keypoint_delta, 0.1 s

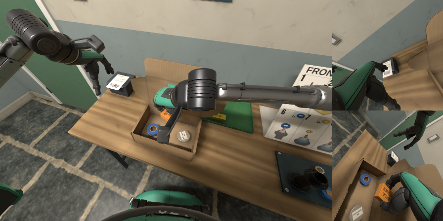R 9 347 265, 20 95 23, -78 1 63, 39, tips 15 20 124, 24 73 125, 7 73 125, -10 42 56, -22 42 51. L -227 289 366, 0 100 0, -8 0 -100, 96, tips 15 12 123, 23 -106 124, 6 -106 125, -10 -40 67, -22 -39 60. Base. Head 5 45. Camera 507, -1 79 62, 100 1 0

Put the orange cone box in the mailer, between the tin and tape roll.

R494530503489501506514500490t501515497i499491498m500492498r500500500l501500500 L500500500t500500500i500500500m500500500r500500501l500500500 B500500500 E500500
